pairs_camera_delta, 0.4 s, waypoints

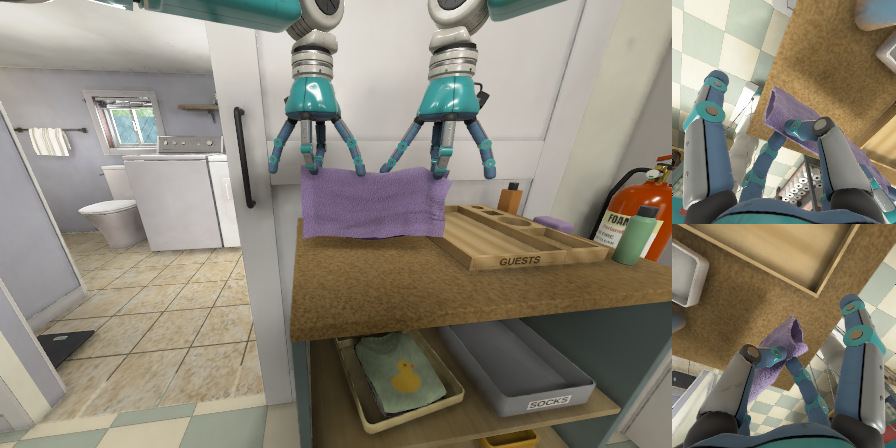R 161 -83 359, 1 94 35, -22 34 -92, 3, tips 0 -5 121, 76 0 122, 0 11 121, -82 0 120. L -34 -91 373, 0 94 33, 22 -33 92, 1, tips 0 9 121, 76 0 122, 0 -6 119, -75 0 122. Base. Head -1 20. Camera 208, 0 -94 -34

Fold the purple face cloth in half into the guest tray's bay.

R: position x=-26 y=+7 z=-25 rotation rx=+0.0 ry=+15.7 rz=+5.7 grip=-3 thumb thumb_x=+0 thumb_y=+12 thumb_z=-8 index index_x=+0 index_y=+0 index_z=+0 middle middle_x=+0 middle_y=-18 middle_z=-11 ring ring_x=-4 ring_y=+0 ring_z=-3 | L: position x=-14 y=-11 z=+25 rotation rx=+2.1 ry=+15.8 rz=+5.1 grip=-1 thumb thumb_x=+0 thumb_y=-10 thumb_z=-6 index index_x=+1 index_y=+0 index_z=+0 middle middle_x=+0 middle_y=+13 middle_z=-9 | base forward=+0 left=+0 turn_left=+0.0
